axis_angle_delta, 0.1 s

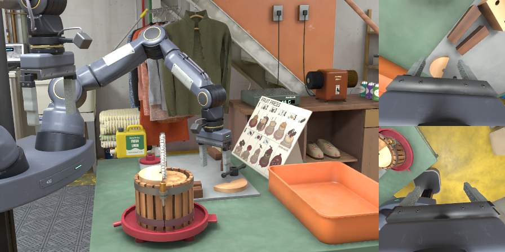R 380 -300 1154, 0 0 -100, 0 -100 0, 110. L 553 258 890, 2 6 -100, -91 42 0, 83. Base. Camera 929 -1017 1314, -33 92 -22, 94 34 -2

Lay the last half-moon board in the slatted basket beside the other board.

right position: 0.0 0.0 0.0
left position: 2.1 3.7 -2.0; rotation: 0.15 -0.13 -0.98 7.7
base: 0.0 0.0 0.0
